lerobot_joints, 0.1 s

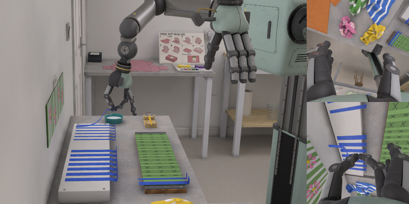R joints 99 48 -113 101 -68 -9 -20, 574 -294 235, 20 -6 -98, -93 30 -21, 0, tips 0 -6 144, 23 77 145, 0 7 145, -23 82 144. L joints -31 144 27 82 -79 46 -156, 548 424 527, 0 0 -100, 0 -100 0, 126, tips 0 76 145, 23 -74 147, 0 -74 147, -23 -74 147. Torso joints 863. Base. Camera 1093 1246 720, -39 -88 -27, -92 40 3
{"right_j1.pos": 98.7, "right_j2.pos": 47.5, "right_j3.pos": -113.0, "right_j4.pos": 100.7, "right_j5.pos": -68.3, "right_j6.pos": -8.7, "right_j7.pos": -19.9, "right_grip.pos": 0, "right_thumb_x.pos": 0.0, "right_thumb_y.pos": -6.1, "right_thumb_z.pos": 143.5, "right_index_x.pos": 23.0, "right_index_y.pos": 77.3, "right_index_z.pos": 144.8, "right_middle_x.pos": 0.0, "right_middle_y.pos": 7.1, "right_middle_z.pos": 145.4, "right_ring_x.pos": -23.0, "right_ring_y.pos": 81.6, "right_ring_z.pos": 143.9, "left_j1.pos": -31.2, "left_j2.pos": 144.0, "left_j3.pos": 26.6, "left_j4.pos": 81.5, "left_j5.pos": -78.8, "left_j6.pos": 46.0, "left_j7.pos": -156.0, "left_grip.pos": 100, "left_thumb_x.pos": 0.0, "left_thumb_y.pos": 75.7, "left_thumb_z.pos": 144.9, "left_index_x.pos": 23.0, "left_index_y.pos": -74.1, "left_index_z.pos": 146.5, "left_middle_x.pos": 0.0, "left_middle_y.pos": -74.1, "left_middle_z.pos": 146.5, "left_ring_x.pos": -23.0, "left_ring_y.pos": -74.1, "left_ring_z.pos": 146.5, "t1.pos": 863.2, "forward.pos": 0.0, "left.pos": 0.0, "turn_left.pos": 0.0}

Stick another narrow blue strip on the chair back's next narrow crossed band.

{"right_j1.pos": 99.1, "right_j2.pos": 40.7, "right_j3.pos": -113.7, "right_j4.pos": 102.1, "right_j5.pos": -68.5, "right_j6.pos": -7.9, "right_j7.pos": -11.7, "right_grip.pos": 0, "right_thumb_x.pos": 0.0, "right_thumb_y.pos": 2.4, "right_thumb_z.pos": 139.4, "right_index_x.pos": 23.0, "right_index_y.pos": 77.4, "right_index_z.pos": 144.8, "right_middle_x.pos": 0.0, "right_middle_y.pos": -9.5, "right_middle_z.pos": 137.2, "right_ring_x.pos": -23.0, "right_ring_y.pos": 81.3, "right_ring_z.pos": 144.0, "left_j1.pos": -31.2, "left_j2.pos": 143.6, "left_j3.pos": 26.7, "left_j4.pos": 82.1, "left_j5.pos": -78.5, "left_j6.pos": 45.6, "left_j7.pos": -155.6, "left_grip.pos": 100, "left_thumb_x.pos": 0.0, "left_thumb_y.pos": 75.7, "left_thumb_z.pos": 144.9, "left_index_x.pos": 23.0, "left_index_y.pos": -74.1, "left_index_z.pos": 146.5, "left_middle_x.pos": 0.0, "left_middle_y.pos": -74.1, "left_middle_z.pos": 146.5, "left_ring_x.pos": -23.0, "left_ring_y.pos": -74.1, "left_ring_z.pos": 146.5, "t1.pos": 866.2, "forward.pos": 0.0, "left.pos": 0.1, "turn_left.pos": 0.0}
